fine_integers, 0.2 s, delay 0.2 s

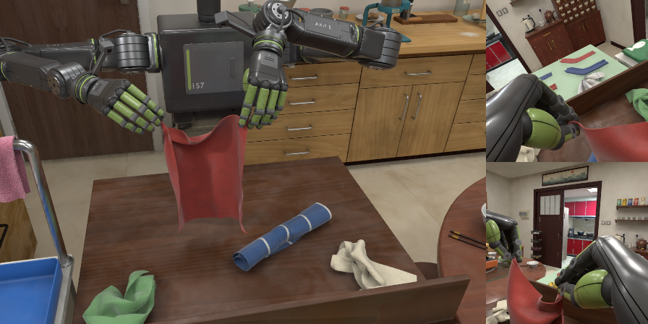R 454 -166 1105, 31 78 -54, 77 13 62, 0, tips 14 44 124, 22 50 126, 3 50 126, -13 47 122, -27 49 110. L 505 1 1106, 23 -31 -92, -96 6 -26, 0, tips 16 -37 125, 22 -51 126, 3 -46 125, -13 -47 121, -28 -49 109. Base. Camera 1238 -160 1496, -82 18 -54, 20 98 1
45445,-16582,110460,-13847,-22193,-14015,0,1378,4354,12407,2196,5006,12559,349,5036,12588,-1286,4740,12195,-2742,4933,10955,50516,106,110572,20330,-22618,6147,0,1569,-3733,12523,2179,-5127,12591,338,-4645,12528,-1269,-4709,12138,-2793,-4940,10935,0,0,0

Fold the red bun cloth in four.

44813,-15975,110601,-13324,-21820,-14862,11,1587,5281,12086,2057,4242,12264,402,4667,12401,-1284,4785,12192,-2740,5017,10954,50536,-58,110818,20332,-22613,6150,32,1613,-5014,12124,2053,-4272,12264,388,-4433,12437,-1268,-4736,12125,-2787,-4958,10935,-13,5,0
